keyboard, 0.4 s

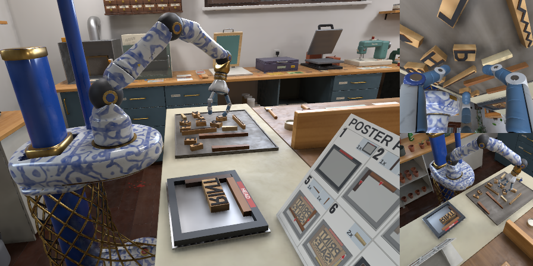R 55 366 1121, -19 93 -32, 49 -19 -85, 69, tips 0 -42 147, 37 21 146, -37 21 146. Base. Camera 452, -2 39 92, 100 4 0

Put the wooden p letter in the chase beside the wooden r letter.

> f6 w7
